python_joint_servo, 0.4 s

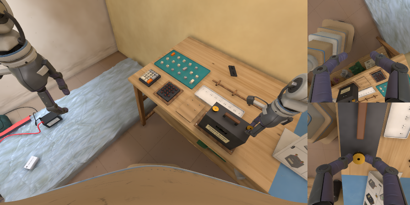R joints 113 62 -130 129 -69 -4 -164, 275 -375 163, -1 -1 -100, 73 -68 0, 20, tips 0 -19 145, 0 18 146. L joints 138 39 -118 131 -69 29 13, 299 261 324, 0 0 -100, 97 26 0, 47, tips 0 32 146, 0 -32 147. Torso joints 588. Base. Head 0 57. Camera 86 -1 644, 54 0 -84, 0 -100 0
right.servo_j([1.970, 1.075, -2.262, 2.247, -1.203, -0.061, -2.862])
right.gripper.move(0.020)
right.move_thumb(0.000, -0.019, 0.145)
right.move_index(0.000, 0.018, 0.146)
left.servo_j([2.401, 0.682, -2.068, 2.286, -1.204, 0.501, 0.232])
left.gripper.move(0.047)
left.move_thumb(0.000, 0.032, 0.146)
left.move_index(0.000, -0.032, 0.147)
torso.move(0.588)
base.move(0.000, 0.000, 0.000)
head.move(0.002, 1.000)

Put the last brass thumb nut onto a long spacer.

right.servo_j([1.943, 1.070, -2.266, 2.233, -1.185, -0.081, -2.873])
right.gripper.move(0.005)
right.move_thumb(0.000, -0.008, 0.141)
right.move_index(0.000, 0.001, 0.140)
